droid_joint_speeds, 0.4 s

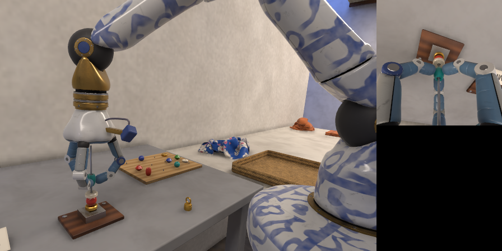R joints -41 35 14 93 -10 52 -31, 374 391 75, 0 1 -100, 0 100 1, 13, tips 0 -16 132, 13 6 132, -12 6 132. Torso joints 528. Base. Camera -72 486 272, 80 -58 -16, -57 -82 7

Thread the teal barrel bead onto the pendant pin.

[0.00, -0.03, 0.01, -0.02, 0.01, 0.05, 0.00, 0.85, 0.000, -0.014, 0.002, 0.013, 0.008, 0.003, -0.014, 0.008, 0.003, 0.000, 0.000, 0.000, 0.000]
